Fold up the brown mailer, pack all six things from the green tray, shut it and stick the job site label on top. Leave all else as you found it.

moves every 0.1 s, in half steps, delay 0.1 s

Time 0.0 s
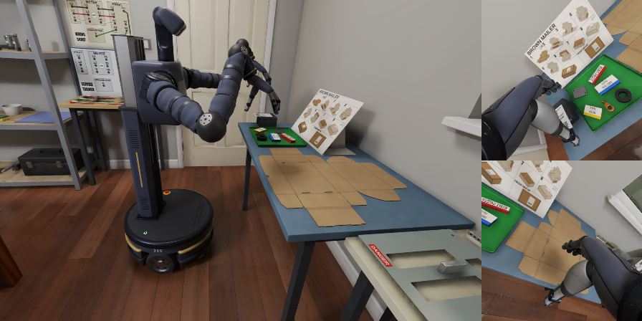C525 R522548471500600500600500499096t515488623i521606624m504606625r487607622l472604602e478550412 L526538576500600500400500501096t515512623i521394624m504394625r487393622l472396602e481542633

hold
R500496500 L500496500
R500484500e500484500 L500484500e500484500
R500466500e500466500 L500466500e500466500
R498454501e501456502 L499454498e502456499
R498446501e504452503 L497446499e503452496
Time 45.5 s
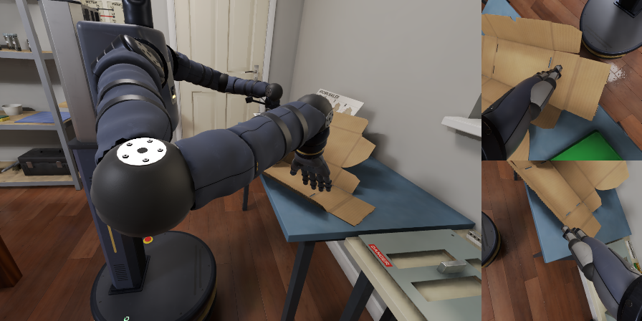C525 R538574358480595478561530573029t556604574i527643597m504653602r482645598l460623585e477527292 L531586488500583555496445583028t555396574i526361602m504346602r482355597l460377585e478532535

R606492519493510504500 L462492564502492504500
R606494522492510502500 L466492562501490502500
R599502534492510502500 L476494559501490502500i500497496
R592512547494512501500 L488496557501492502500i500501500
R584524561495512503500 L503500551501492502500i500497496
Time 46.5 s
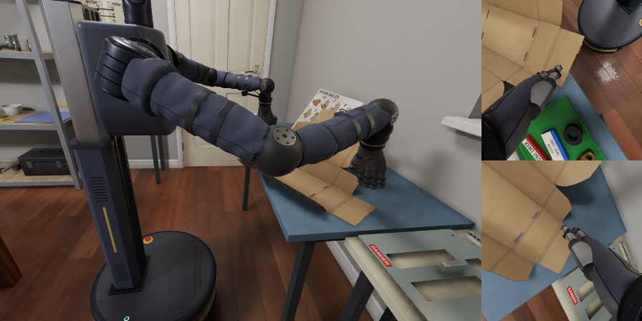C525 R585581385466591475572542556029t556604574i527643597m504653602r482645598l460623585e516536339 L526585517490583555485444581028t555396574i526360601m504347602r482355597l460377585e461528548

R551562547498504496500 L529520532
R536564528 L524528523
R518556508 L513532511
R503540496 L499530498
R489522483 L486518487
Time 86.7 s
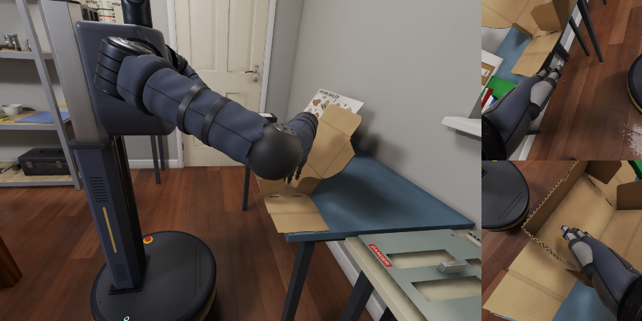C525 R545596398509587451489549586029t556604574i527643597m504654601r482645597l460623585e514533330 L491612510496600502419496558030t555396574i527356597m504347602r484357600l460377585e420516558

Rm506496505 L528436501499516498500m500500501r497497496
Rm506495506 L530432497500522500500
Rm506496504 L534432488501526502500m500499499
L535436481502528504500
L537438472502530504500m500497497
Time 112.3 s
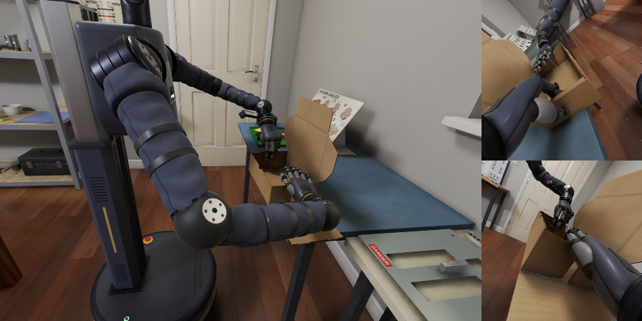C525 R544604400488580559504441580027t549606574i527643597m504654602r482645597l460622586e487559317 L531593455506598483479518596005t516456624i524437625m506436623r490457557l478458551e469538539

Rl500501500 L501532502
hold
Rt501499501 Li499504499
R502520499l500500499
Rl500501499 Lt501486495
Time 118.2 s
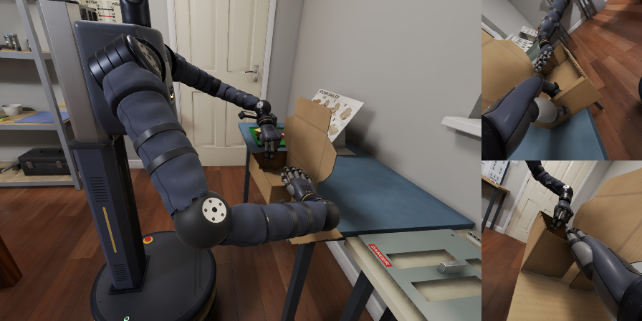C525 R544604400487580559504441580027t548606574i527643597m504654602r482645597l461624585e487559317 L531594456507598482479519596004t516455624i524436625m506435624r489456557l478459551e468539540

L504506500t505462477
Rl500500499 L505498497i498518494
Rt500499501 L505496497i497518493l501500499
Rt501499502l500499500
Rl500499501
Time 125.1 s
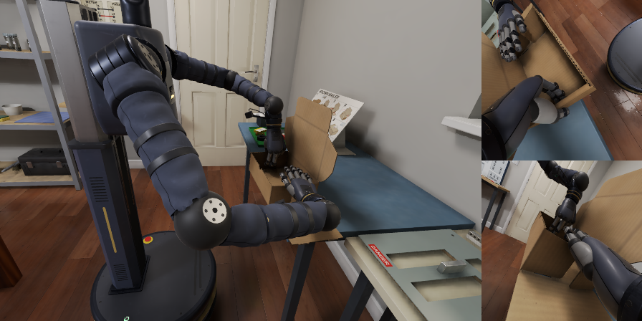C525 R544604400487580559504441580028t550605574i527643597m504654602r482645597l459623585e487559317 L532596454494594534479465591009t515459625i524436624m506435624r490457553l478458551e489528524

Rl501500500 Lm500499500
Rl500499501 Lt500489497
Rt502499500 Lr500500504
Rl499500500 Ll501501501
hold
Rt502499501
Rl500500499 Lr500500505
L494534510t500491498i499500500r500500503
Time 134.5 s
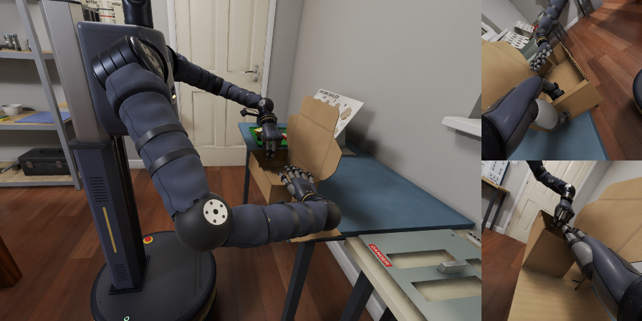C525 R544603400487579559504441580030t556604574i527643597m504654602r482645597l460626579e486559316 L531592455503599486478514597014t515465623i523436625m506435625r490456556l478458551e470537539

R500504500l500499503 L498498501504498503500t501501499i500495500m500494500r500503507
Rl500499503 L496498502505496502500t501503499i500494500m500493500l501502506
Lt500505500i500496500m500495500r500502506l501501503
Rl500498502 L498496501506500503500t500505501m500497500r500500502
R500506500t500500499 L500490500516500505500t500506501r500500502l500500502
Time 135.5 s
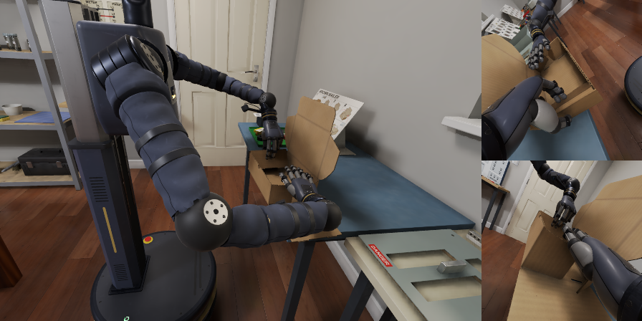C525 R544603400487579559504441580029t555604574i527643597m504654602r482645597l460623584e486559317 L531590456499600499476501597033t515475624i524427625m506427625r490460566l478460558e475531538

Rt501499500 Li500503500l501500501
hold
Rl501500501 Lm500503500
Rt500500501
Rl501499502 Li500503499m500503500
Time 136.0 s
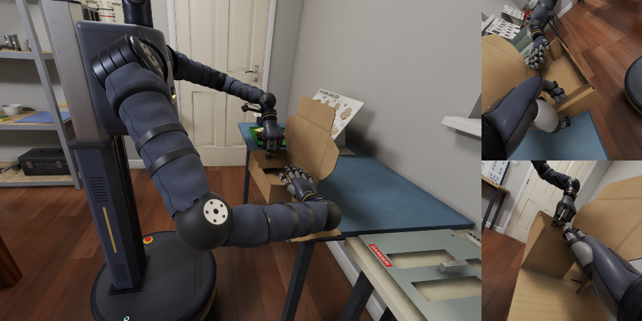C525 R544603400487579559504441580029t554604574i527643597m504654602r482645597l460622585e486559317 L531590456499600499476501597032t515475624i524428626m506428625r490460566l479460560e475531538

Rl500501500
Rt501499500
Rt502498500l499501499 Li500502500
Rt501499500l499499501 L499502503503500501500t500497500i500499500
Rt500500501 L498506501505500502500m500502499
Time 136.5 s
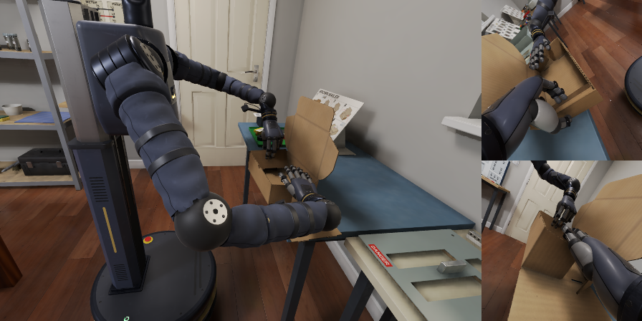C525 R544603400488579559504440580029t555604574i527643597m504654602r482645597l461624585e486559317 L531590456499600499476501597031t515475624i524430625m506428626r490460566l479460560e475531538

Rt505498501 L499508498505500502500m500501499
R498506501t502499500 L499510498505500502500t500497500
Rt500499500 L499510498505500502500i500499500
Rt498500500 Lt500497500m500499500
Rt501499500 Lt499497500
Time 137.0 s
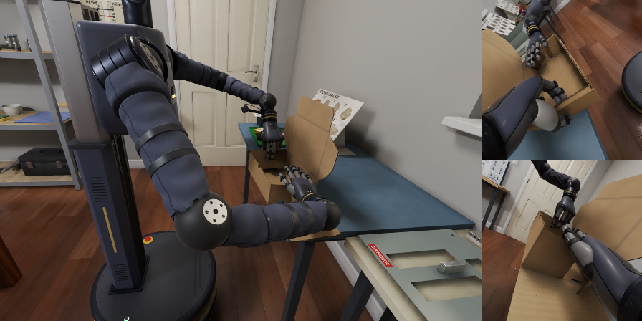C525 R544603400488579559504441580030t555603574i527643597m504654602r482645597l460622586e486559317 L530592456498600504476496597027t516471624i524428625m506429625r490460566l479460560e477531536

Rt504499500 Li500499500
Lt500502500
Rt502499500 Lt500498499i499502500m500502500r500500499l500500499
Rt498500500l501500499 L502502499t501496499i499503500m500503500r500500497l500500498
Rt496501500 L501508502l500500497
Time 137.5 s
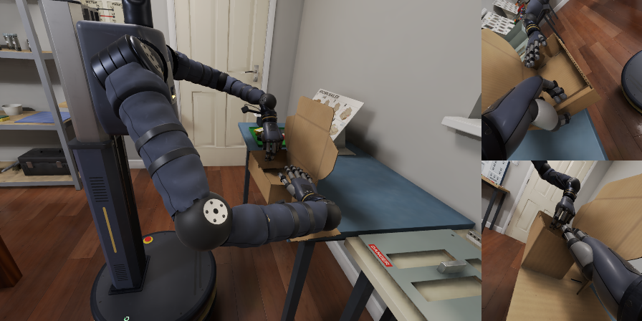C525 R544603400487579559504441580030t556603574i527643597m504654602r482645597l460622586e486559317 L530592456498600504476496597026t515469624i524428625m506428625r490460566l479460559e477531536

Rt496502500l500501498 L501514502r500500497
Rl500500499 L500516500t500496499i500503500m500503500r500500497l500500498
Rl499501499 L500514500t500495498i500503499m500504499l501499498
Rt497501501l499501499 L500516500t500494498i500504499r500499497l501499498
Rt498500501l499502498 L501518502t500492498m500504499l501499498
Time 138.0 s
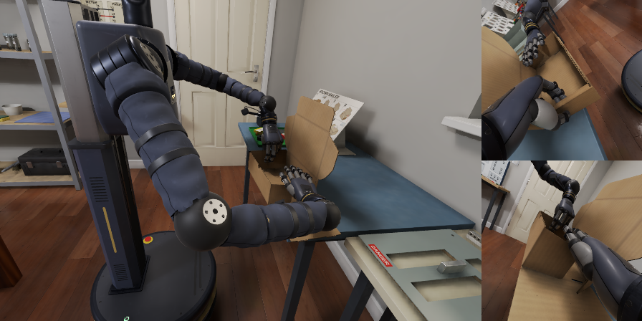C525 R544603400487579559504440580028t552605574i527643597m504654602r482645597l460623584e486559317 L531594456498600504477496597019t515466623i523432625m507432624r490460561l479460555e476532536

Rt500499501l500501500 L499516503t500490498r500499498l500500498
Rt499499500l500500501 Lm500502500r500499498l500500498
Rt502499500l501498502 L499514503501498502500r500499498l500500498
Rl500499501 L499512503t501490497r500499498l500499498
Rt501500501
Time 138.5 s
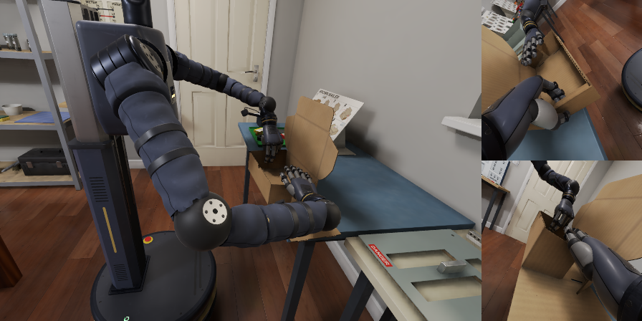C525 R544603400487579559504441580028t551605574i527643597m504654602r482645597l460623585e486559317 L531595455499600505476495597017t515466623i523434624m507434624r490456557l478459552e477532536

Rl500499501
hold
Rt500499500 L499510503t501486495i500503500m499503499r500501500
Rl500499501 L499512503t502482493i499505499m499505498r500502501l501501501
Rt501499500 L498514505t502480492i499507499m499507498r500502502
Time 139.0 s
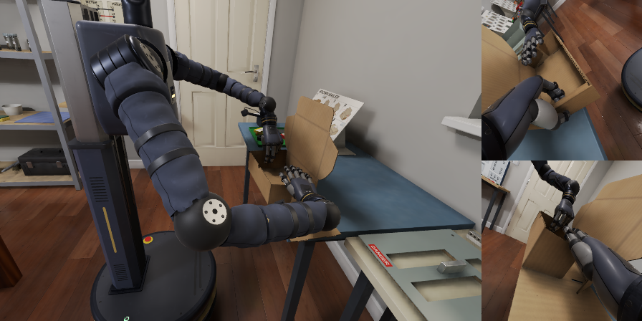C525 R544603400488579559504440580028t551605574i527643597m504654602r482645597l460622585e486559317 L531595456499600505477495597015t515465623i523435624m506435624r490456556l478458551e477532536

Rt501499500 Lt502479492l501501502
Lt502478491i500506498m500506498
Rt501500500 Lt502476490i500505498m500505498r500502502
Rt503499500 Lt502475489i500505498m500505498
Rt502500500 Lt502474489m500505499
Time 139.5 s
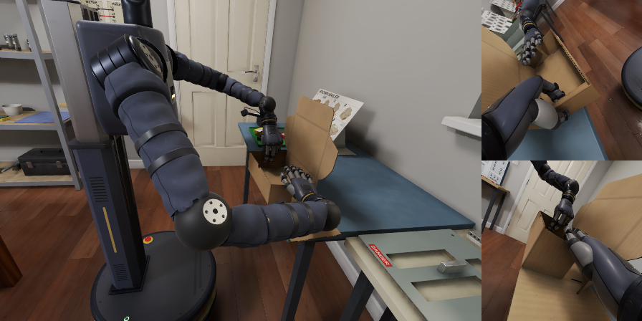C525 R544603400487579559504441580028t550605574i527643597m504654602r482645597l460622586e486559317 L531595456499600506477494597009t515464623i523439623m506439623r490456557l479459553e477532536

Rt501500500 Lt503473488i499505499
Lt503472487
Rt500500501 Lt503471486m500505498r500502501
Lt503470485l500500499
Lt503469484i500505498r500502500
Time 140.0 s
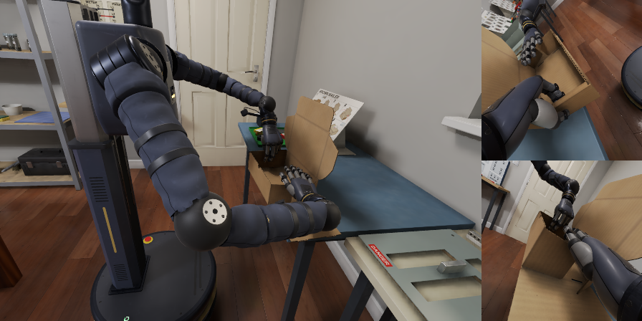C525 R544603400487579559504440580028t552605574i527643597m504654602r482645597l460622586e486559317 L531595456500600506477494597006t515463623i522441623m506441623r490456557l479459553e477532536

Lm500505497l500499499
Rt500499500 L499514503t502477490i500503499m500503498r500501500
L499506503493498504500t500493498i499500500m500501500r500500501l500500501
Rt501499500 L498496505490498503500t500501500i499498501m500498501
Rt499500500 L498488505489496501500t500502500i500497500m500497500
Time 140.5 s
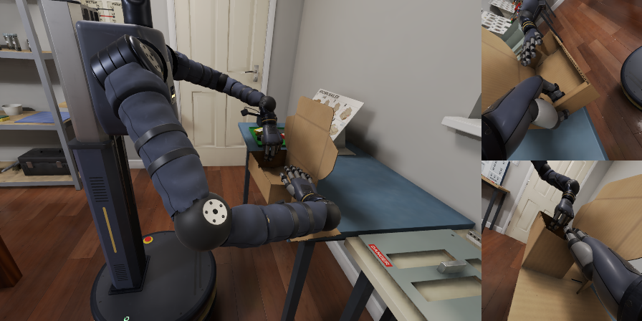C525 R544603400487579559504440580028t550605574i527643597m504654602r482645597l460622586e486559317 L530594456499600505478495597007t515463623i523441623m506441623r489455558l478459553e477532536

L498482505487496498500
L499486507482498496500
L499496507477500496500m500502500
Rt499501501 L499504507477500495500i499502500
L499506507479500495500i499503500
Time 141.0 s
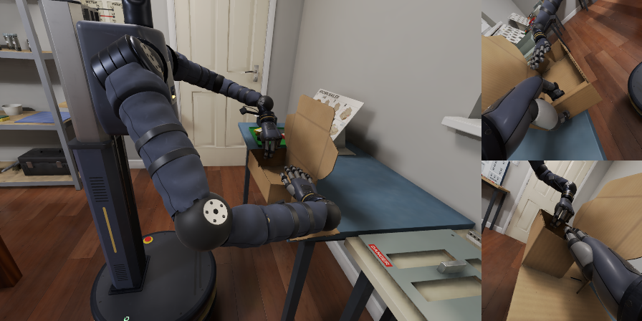C525 R544604400487579559504441580028t550605574i527643597m504654602r482645597l460622586e486559317 L530592457502599488477512596013t515465623i523437624m506437624r490456558l478459553e469535540

L500510504487500498500m499503499
Rt499500500l500501500 L500514500t500499499m499504498
Rt503498500 Li500503499
Rt503498500 Lt501498499
Rl501499502 Li500503499
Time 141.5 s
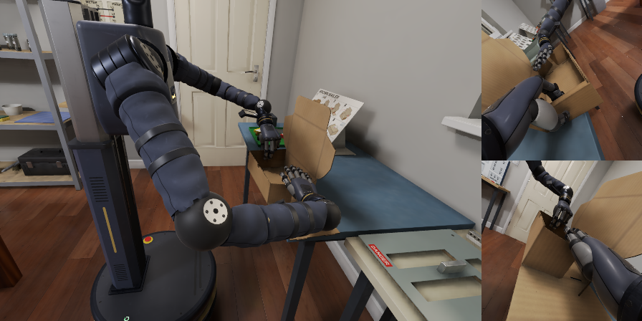C525 R544603400487579559504441580028t551605574i527643597m504654602r482645597l460623585e486559317 L530594457503598482477518596012t515466623i522439624m506439623r490456558l478459553e467538541

Rt503499500l501498503 L500504500t500500501i501497501m501498501r501504508l501502506
Lt500496500i501498501m501500501r500504505l501501504
Rl500498502 Lt501494499i501499501r500502501l501500501
Rt501500500l499502497 L500508500t501491497i500504499m500505498
Rt499500500 L500510500503500501500t502480492i498511497m499512495
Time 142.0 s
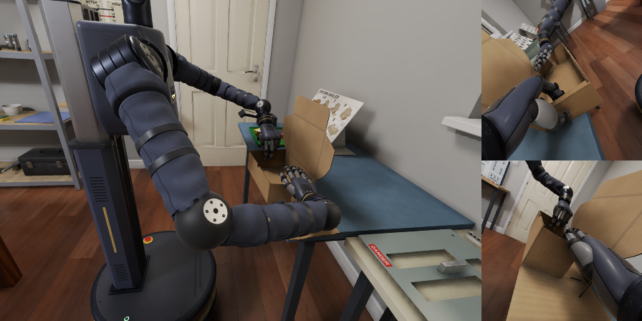C525 R544603400487579559504441580029t553605574i527643597m504654602r482645597l461620589e486559317 L530593457504598482477518596013t515465623i523437625m507438624r490459560l479460556e467537541

Rl499504494 L498510501t504467483i497517493m499517491r500499498l500499498
L498510501t504467482i498515494r500499498
Rt500500501l499503495 Lt505466481i499512495m499512494l500499498
Rl499503495 Lt505466482r500500498l500499498
hold
Rl499502495 L500514500m499513494l500500498
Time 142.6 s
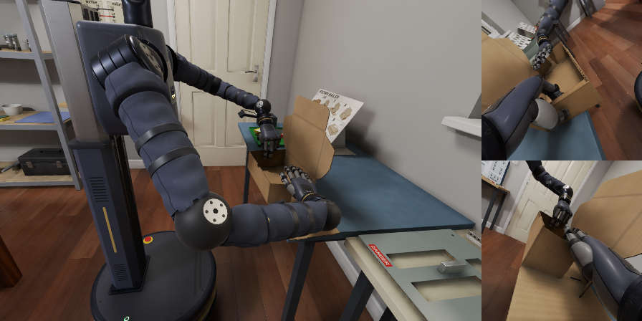C525 R544603400487579559504441580028t551605574i527643597m504654602r482645597l460623586e486559317 L530594458504599484477517596003t516462622i523443623m506443622r490456559l478458553e467537541

Rt499500500l499502496 L500518500
Rl499502496 L500520500
Rl499501496 L500524500
Rl499502495 L498528501
L498532501
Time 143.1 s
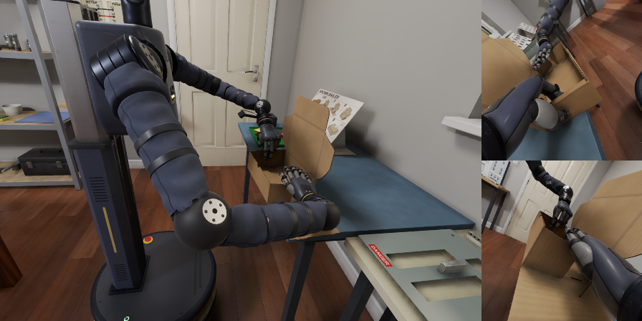C525 R544603400487579559504441580028t549606574i527643597m504654602r482645597l460624584e486559317 L530594458505599483478517596003t516462622i523444623m505443623r490456558l478459551e467537541

Rl501500500
Rl501499503
Rl501498504
Rl500498503
hold
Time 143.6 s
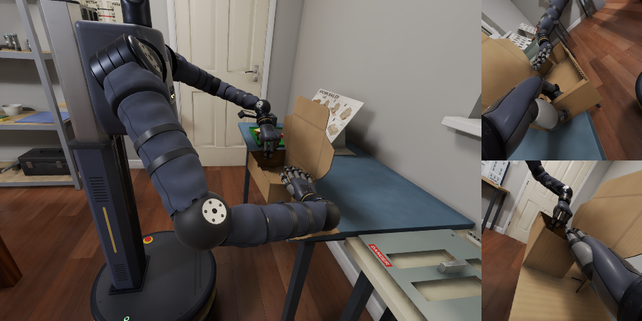C525 R544603400487579559504440580027t549606574i527643597m504654602r482645597l460624583e486559317 L530594458505598483478517596003t516462622i523443623m505443623r490455558l478459551e467538541

hold
L498532501503498505500
L500534500507498505500
Rt500500501 L499534498508500507500
L499536498508500507500e512498493
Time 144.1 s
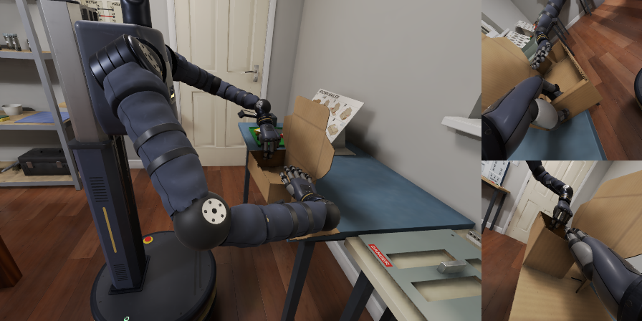C525 R544603400487579559504440580027t549606574i527643597m504654602r482645597l460623585e486559317 L530594458505599487478514596003t516462622i523443623m505443623r490456557l478459551e468537540

L499538498508498507500
Rt502499500 L499538498511498508500r500501499
L499538498511500508500
Rt503498500 L499540498508500507500
Rt505498500 L500540500506500506500
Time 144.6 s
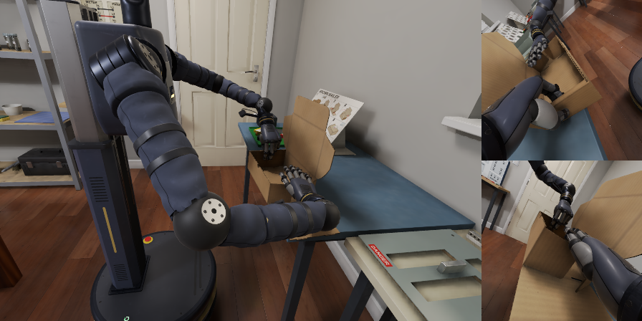C525 R544603400487579559504441580028t549606575i527643597m504654602r482645597l460623585e486560317 L530594457503600495477506597003t516462622i523443623m505443623r490456556l478459551e472534539

Rt504498500
Rt502499500
Rt502500500
Rt503499500
Rt501500500
Rt498500500
Rt499500500
R504502500 L498538501t504469484i498511495m500512494
R504480500e502486487 L498526501499500503500t503472486i498510496m500510495
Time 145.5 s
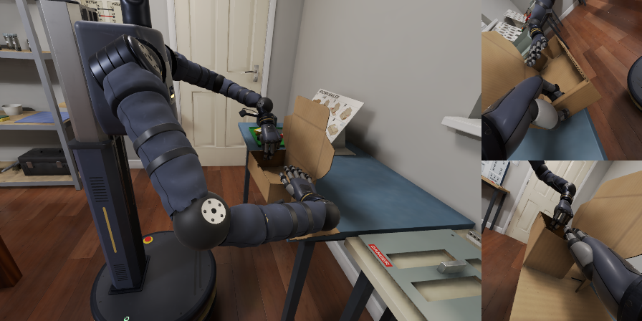C525 R543603400487579559504441580028t550605574i527643597m504654602r482645597l460623585e486560317 L530594457503600496477505597003t516462622i523444623m505443622r490456556l478459551e472534539

R504456495498500501500e502472474 L499514503497500504500t503475488i499508497m500509496
R496444480488504500500t503500500 L499508503496500502500t503477490m500508497
R483450461478510501500t504500500 L502506504t502478491i499507498
R476454452472512499500t502500500 L502504504498502501500t502479491
R473460447469512501500t501499500 Lt502480491m499508496
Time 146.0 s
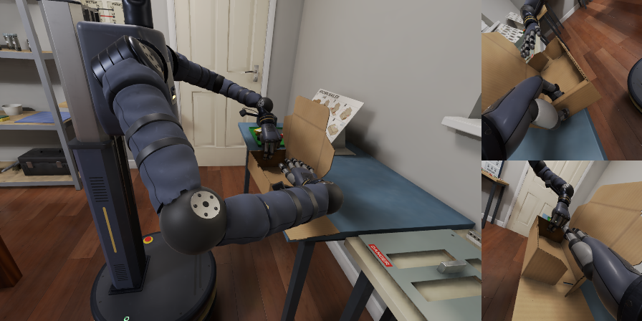C525 R540591392490587548509453588029t555604574i527643597m504654602r482645597l460623585e483547304 L530594458502600493478507597004t516461622i523442624m507442624r490457556l478459551e471534540

R474466446467514502500t499500500 L504506503500504500500t502481492
R475466447468514500500t501500500 L505506504t501482492
R474466446468512500500 L505506504501502502500
R474466444466512501500 L504506503501504502500
R474468446467512502500 L504506503
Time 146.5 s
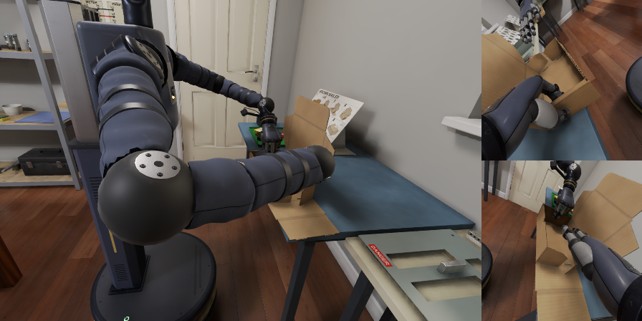C525 R534582377494597522520479596029t556604574i527643597m504654602r482645597l460623585e477531293 L531594458501600493481507598004t516461622i523441624m506442623r490457556l478459551e472534539

R474468446467514502500 L505506504500502500500
R474468444466514501500 L505506504500502500500t501483493
R471474443469514501500 L503506505502504499500
R461492437473518501500 L503506505502504499500
R449512432479522500500 L505506504501504502500
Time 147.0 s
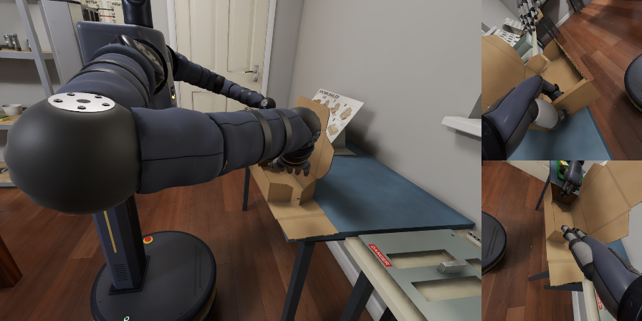C525 R526574360494600493533509594029t556604574i527643597m504654602r482645597l460623585e468517287 L532594459501600493484507598004t516461622i523441624m506442623r490457556l478459551e472535539

R439534435491524500500 L505506504
R436552442502524499500 L505506504502502499500
R437560444505524497500 L505506504502504499500
R439562447505524497500e452446504 L505508504
R443570454504520498500 L504514503500502500500
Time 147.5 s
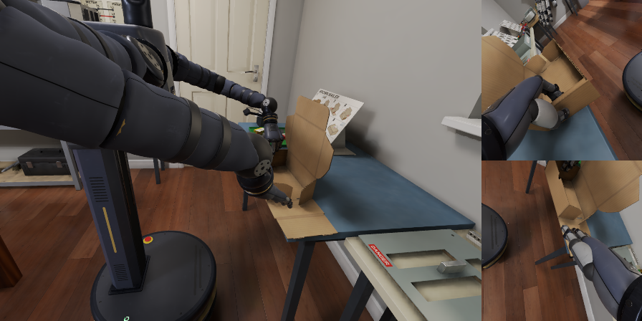C525 R507588342493599491556511582029t556604574i527643597m504654602r482645597l460623585e447494284 L533594460501600493487507599004t516461622i523441624m506442623r490457556l478459551e473535538

R450572464502516499500 L502518504
R471548480 L502520504m500507497
R493516495
R501502502 Li499507497
hold
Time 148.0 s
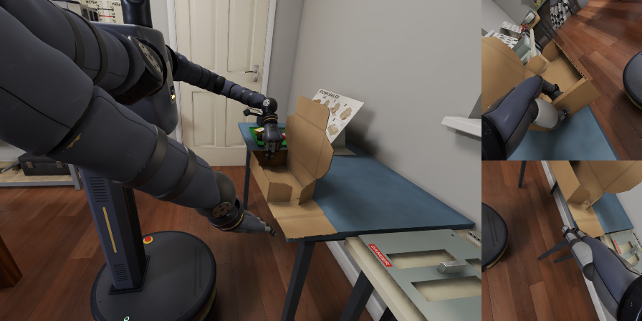C525 R500598337493599492562510578029t556604574i527643597m504654602r482645597l460623585e447492284 L533594459502600493488507599004t517461622i523441624m506442623r490457556l478459551e473535538

hold
hold
R505500502500502500500
R508500502
hold
hold
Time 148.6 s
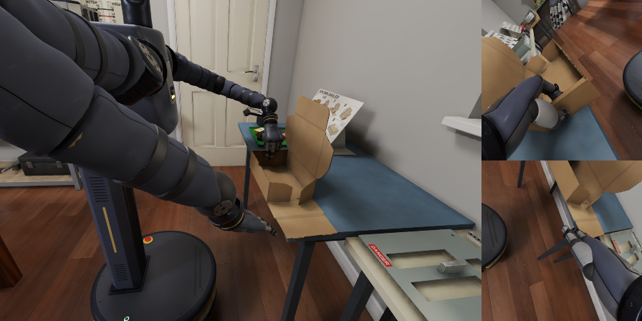C525 R500598337493599492562510578029t556604574i527643597m504654602r482645597l460623585e447493284 L533594460502600493488507599004t517461622i523441624m506442623r490456556l478459551e473535538

R503502501
hold
R515498503500494500500 L501516502t502479491i499510497m499509497
R536492507502486499500 L502512504t502478490
R551486513502482499500 L502508504m499510496
R556484515502480499500 L501504502
R561490514504478498500 L501502502
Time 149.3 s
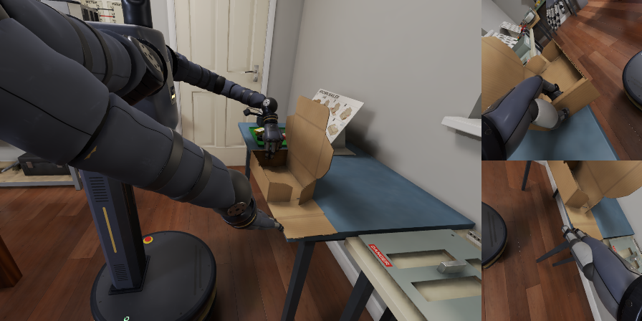C525 R507596339495600493556509583029t556604574i527643597m504654602r482645597l460623585e449496284 L533594460501600493488507599004t517460622i523441624m506442623r490457556l478459551e473535538

R569496517504476498500 L501500502501502502500
R578502521502472499500 L498500501501504502500t502477489i498513495m500512495
R587508525504468498500 L497500499500504500500
R591512528504468498500 L497500499500504500500
R589512529502468499500 L496500500500506500500
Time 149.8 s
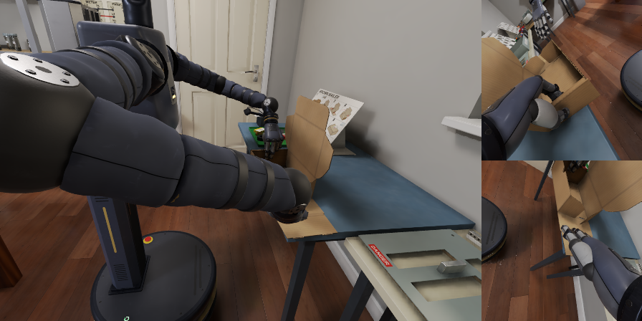C525 R527596344498600495533506594029t556604574i527643597m504654602r482645597l460623585e462513285 L532594460501600493490507599004t517460622i522441624m506442623r490457556l478459551e473535538

R582510528502472499500 L498502501
R567508527502478499500e564544538 L498504501
R554506527499484498500 L498506501
R550504529499488498500 L498508501
R549504530500490500500 L498510501
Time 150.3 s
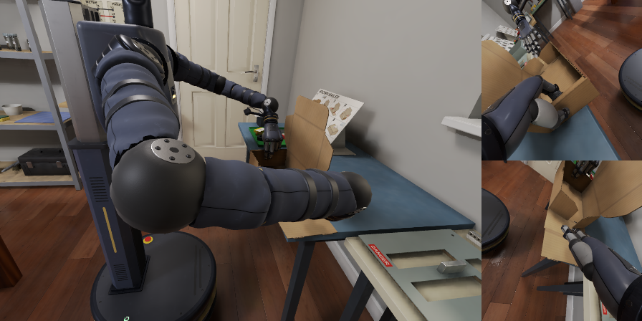C525 R547598351499600496509504599029t556604574i527643597m504654602r482645597l460623585e481529295 L532594460501600493492507599003t517460622i522441624m507443623r490457556l478459551e473535537

R549504527500490500500 L498512501
R549506527499488498500 L498514501
R550504529499488498500 L498518501
R538502523500492500500 L498518501501502502500
R517502511500496500500
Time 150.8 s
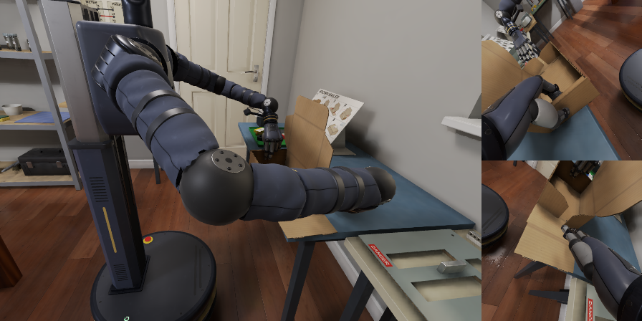C525 R562599360500600496498504600029t556604574i527643597m504654602r482645597l460623585e496536308 L532594460501600493493507599003t517460622i522441624m507443623r490457556l478459551e473536537

R505502502
hold
hold
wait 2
R500502500
hold
